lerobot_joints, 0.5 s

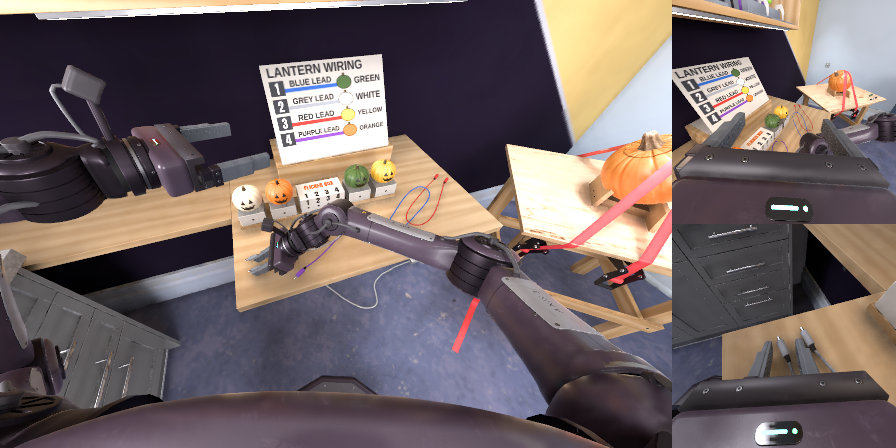R joints 62 7 -81 76 -46 5 -132, 438 233 20, -12 78 -61, 99 15 0, 32. L joints 18 50 28 141 -71 0 -87, 452 170 378, 71 -67 -19, -69 -72 -3, 110. Torso joints 680. Base. Camera 132 6 567, 65 2 -76, 4 -100 0
{"right_j1.pos": 61.8, "right_j2.pos": 7.0, "right_j3.pos": -81.2, "right_j4.pos": 75.5, "right_j5.pos": -45.6, "right_j6.pos": 5.3, "right_j7.pos": -132.3, "right_grip.pos": 29, "left_j1.pos": 17.5, "left_j2.pos": 49.7, "left_j3.pos": 27.7, "left_j4.pos": 141.3, "left_j5.pos": -70.6, "left_j6.pos": -0.2, "left_j7.pos": -86.9, "left_grip.pos": 100, "t1.pos": 679.7, "forward.pos": 0.0, "left.pos": 0.0, "turn_left.pos": 0.0}

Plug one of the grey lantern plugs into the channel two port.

{"right_j1.pos": 61.6, "right_j2.pos": 6.6, "right_j3.pos": -81.5, "right_j4.pos": 74.9, "right_j5.pos": -45.4, "right_j6.pos": 5.4, "right_j7.pos": -132.6, "right_grip.pos": 0, "left_j1.pos": 17.5, "left_j2.pos": 49.7, "left_j3.pos": 27.7, "left_j4.pos": 141.3, "left_j5.pos": -70.6, "left_j6.pos": -0.2, "left_j7.pos": -86.9, "left_grip.pos": 100, "t1.pos": 679.7, "forward.pos": 0.0, "left.pos": 0.0, "turn_left.pos": 0.0}
